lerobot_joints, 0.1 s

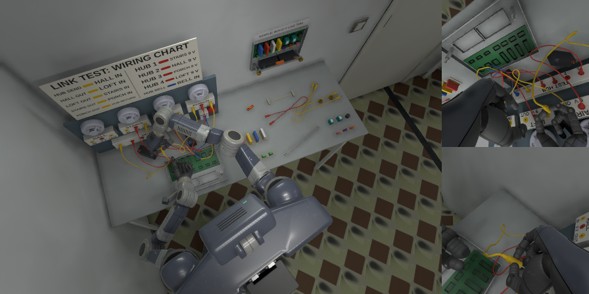R joints -5 82 -60 31 85 -84 -47, 594 50 236, -15 -15 -98, 14 98 -17, 0, tips 18 35 106, 19 55 108, 7 45 63, -10 43 56, -22 42 51. L joints 31 38 -81 119 2 -79 -117, 505 25 265, 99 -15 3, 1 26 97, 16, tips 15 -25 124, 15 -69 126, 6 -43 74, -10 -40 66, -21 -39 60. Torso joints 691. Base. Camera 38 51 1474, 31 -18 -93, -57 -82 -3
{"right_j1.pos": -4.9, "right_j2.pos": 81.8, "right_j3.pos": -59.9, "right_j4.pos": 30.7, "right_j5.pos": 84.7, "right_j6.pos": -84.3, "right_j7.pos": -47.4, "right_grip.pos": 0, "right_thumb_x.pos": 17.6, "right_thumb_y.pos": 34.9, "right_thumb_z.pos": 106.4, "right_index_x.pos": 18.9, "right_index_y.pos": 55.2, "right_index_z.pos": 108.0, "right_middle_x.pos": 6.6, "right_middle_y.pos": 44.6, "right_middle_z.pos": 62.8, "right_ring_x.pos": -10.4, "right_ring_y.pos": 42.6, "right_ring_z.pos": 55.7, "right_little_x.pos": -22.0, "right_little_y.pos": 41.7, "right_little_z.pos": 51.0, "left_j1.pos": 30.9, "left_j2.pos": 38.2, "left_j3.pos": -81.0, "left_j4.pos": 118.6, "left_j5.pos": 1.6, "left_j6.pos": -78.7, "left_j7.pos": -116.7, "left_grip.pos": 17, "left_thumb_x.pos": 15.1, "left_thumb_y.pos": -25.1, "left_thumb_z.pos": 124.3, "left_index_x.pos": 15.2, "left_index_y.pos": -68.8, "left_index_z.pos": 125.6, "left_middle_x.pos": 6.4, "left_middle_y.pos": -43.4, "left_middle_z.pos": 74.2, "left_ring_x.pos": -9.8, "left_ring_y.pos": -39.7, "left_ring_z.pos": 65.8, "left_little_x.pos": -21.0, "left_little_y.pos": -38.7, "left_little_z.pos": 59.8, "t1.pos": 690.6, "forward.pos": 0.0, "left.pos": 0.0, "turn_left.pos": 0.0}

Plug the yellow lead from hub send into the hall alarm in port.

{"right_j1.pos": -4.9, "right_j2.pos": 81.8, "right_j3.pos": -59.9, "right_j4.pos": 30.8, "right_j5.pos": 84.7, "right_j6.pos": -84.3, "right_j7.pos": -47.4, "right_grip.pos": 0, "right_thumb_x.pos": 17.8, "right_thumb_y.pos": 45.1, "right_thumb_z.pos": 102.2, "right_index_x.pos": 21.9, "right_index_y.pos": 41.4, "right_index_z.pos": 97.1, "right_middle_x.pos": 6.6, "right_middle_y.pos": 44.6, "right_middle_z.pos": 62.8, "right_ring_x.pos": -10.6, "right_ring_y.pos": 42.8, "right_ring_z.pos": 55.4, "right_little_x.pos": -21.4, "right_little_y.pos": 40.9, "right_little_z.pos": 51.7, "left_j1.pos": 34.2, "left_j2.pos": 37.6, "left_j3.pos": -82.2, "left_j4.pos": 114.0, "left_j5.pos": 1.0, "left_j6.pos": -71.2, "left_j7.pos": -117.7, "left_grip.pos": 16, "left_thumb_x.pos": 15.1, "left_thumb_y.pos": -25.2, "left_thumb_z.pos": 124.1, "left_index_x.pos": 15.1, "left_index_y.pos": -68.7, "left_index_z.pos": 125.7, "left_middle_x.pos": 6.4, "left_middle_y.pos": -43.5, "left_middle_z.pos": 73.4, "left_ring_x.pos": -9.8, "left_ring_y.pos": -39.7, "left_ring_z.pos": 65.9, "left_little_x.pos": -20.8, "left_little_y.pos": -38.6, "left_little_z.pos": 59.9, "t1.pos": 690.6, "forward.pos": 0.2, "left.pos": 0.0, "turn_left.pos": 0.0}
